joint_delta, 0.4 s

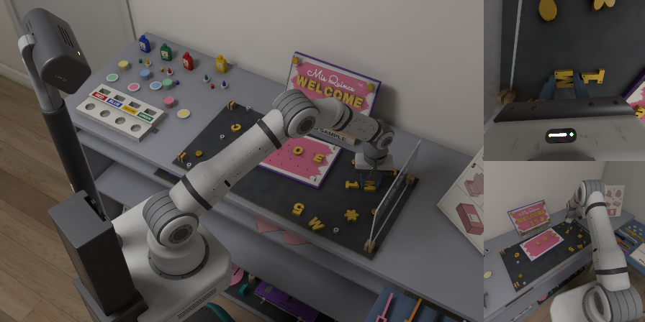R joints 10 59 75 0 46 -55, 704 -114 22, 0 0 -100, -71 71 0, 34. Torso joints 533. Base. Camera -318 -828 1487, 40 54 -74, 77 -63 -5

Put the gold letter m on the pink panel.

R500492505500502501491 B500500500
